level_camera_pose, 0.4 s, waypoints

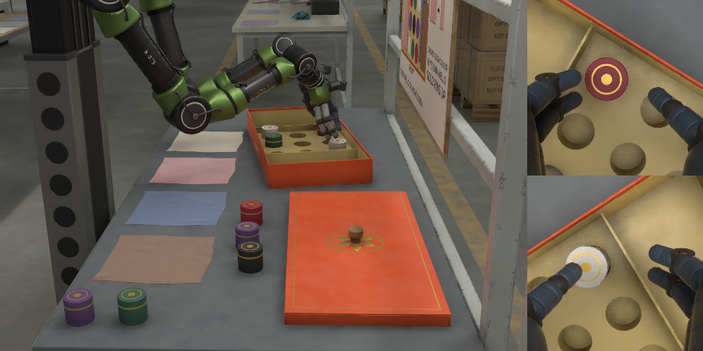R 191 576 1960, 35 93 -12, -33 0 -94, 61, tips 0 -40 145, 12 39 146, -12 38 147. L 176 576 2152, 35 91 23, 54 0 -84, 62, tips 0 40 145, 12 -39 146, -12 -39 146. Base. Camera 1480, -1 34 94, 100 2 0
R548644740535593488467500406061t500500500i500500500m500500500 L544644788535591523554500416062t500500500i500500500m500500500 B500500500

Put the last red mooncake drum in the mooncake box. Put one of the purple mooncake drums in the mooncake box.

R536639705519598489451500413068t500496500i500504500m500504500 L539639773522597513552500414068t500504500i500495500m500495500
